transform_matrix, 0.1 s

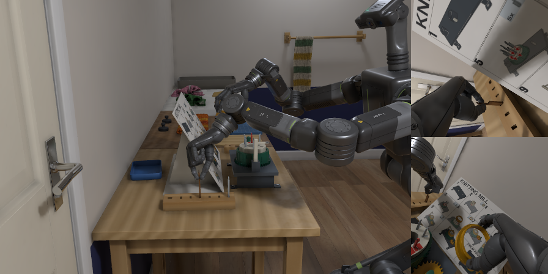R 597 -98 206, 28 21 -94, 87 35 34, 78, tips 15 1 124, 24 94 126, 6 95 125, -10 43 56, -22 42 51. L 691 267 98, 3 41 -91, -100 -6 -5, 0, tips 17 -40 124, 17 -54 125, 6 -45 63, -10 -43 56, -22 -42 51. Base. Camera 613 1304 498, 5 -96 -26, -100 -5 -2
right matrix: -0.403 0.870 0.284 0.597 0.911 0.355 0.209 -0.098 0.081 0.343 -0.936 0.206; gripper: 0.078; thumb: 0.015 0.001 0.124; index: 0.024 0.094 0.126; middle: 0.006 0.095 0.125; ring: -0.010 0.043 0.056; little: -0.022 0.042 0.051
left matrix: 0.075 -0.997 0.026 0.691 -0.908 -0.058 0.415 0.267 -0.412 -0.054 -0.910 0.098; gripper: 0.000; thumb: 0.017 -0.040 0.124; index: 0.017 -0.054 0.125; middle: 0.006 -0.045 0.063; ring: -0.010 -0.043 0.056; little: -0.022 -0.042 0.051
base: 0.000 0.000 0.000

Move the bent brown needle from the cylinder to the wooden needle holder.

right gripper: 0.063; thumb: 0.017 0.042 0.119; index: 0.021 0.071 0.126; middle: 0.007 0.072 0.122; ring: -0.011 0.042 0.056
left matrix: 0.075 -0.997 0.027 0.691 -0.908 -0.057 0.416 0.266 -0.413 -0.056 -0.909 0.097; thumb: 0.018 -0.050 0.120; index: 0.018 -0.043 0.121; little: -0.021 -0.041 0.051
